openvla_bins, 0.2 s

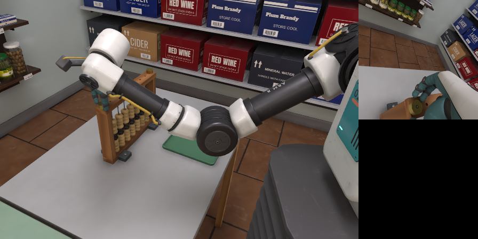R -224 -47 796, -5 83 56, -45 -52 73, 36, tips 11 22 124, 25 72 125, 5 74 125, -10 42 58, -22 41 53. Base. Camera 650, 4 -82 -57

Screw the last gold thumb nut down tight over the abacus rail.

128 128 128 128 128 128 106 128 129 128 127 126 128 130 128 128 128 126 128 129 127 131 128 128 128
